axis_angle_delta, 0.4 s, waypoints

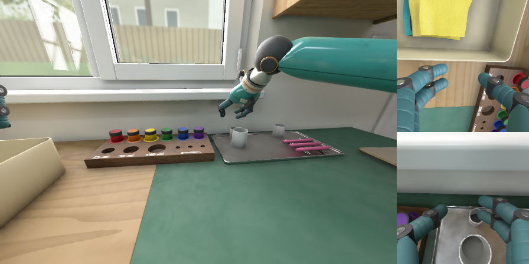R 645 -238 113, 71 1 -70, 0 -100 0, 42, tips 0 -30 146, 12 29 147, -12 29 147. L 446 264 164, 18 -1 -98, 98 0 18, 42, tips 0 30 145, 12 -29 147, -12 -29 147. Base. Head -12 22. Camera 199 -19 233, 91 -19 -37, -21 -98 0

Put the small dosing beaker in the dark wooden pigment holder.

right position: 0.3 -2.7 -1.6; rotation: 0.02 0.01 -1.00 7.4; gripper: 4.2; thumb: 0.0 0.0 0.0; index: 0.0 0.0 0.0; middle: 0.0 0.0 0.0
left position: 0.0 0.0 0.0; gripper: 4.2; thumb: 0.0 0.0 0.0; index: 0.0 -0.1 0.0; middle: 0.0 0.0 0.0
base: 0.0 0.0 0.0
head: 0.0 0.1
